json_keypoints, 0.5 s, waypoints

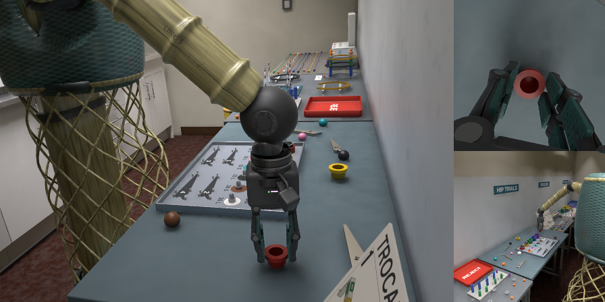R 786 -599 47, 0 0 -100, -97 -26 0, 38. Base. Camera 919 -1125 431, -34 87 -35, 94 33 -9
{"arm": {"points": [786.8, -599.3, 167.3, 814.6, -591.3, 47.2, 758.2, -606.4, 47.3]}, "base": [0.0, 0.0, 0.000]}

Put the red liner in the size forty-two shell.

{"arm": {"points": [775.0, -531.2, 228.2, 784.5, -528.6, 108.2, 765.3, -534.0, 108.2]}, "base": [0.2, 0.0, 0.000]}
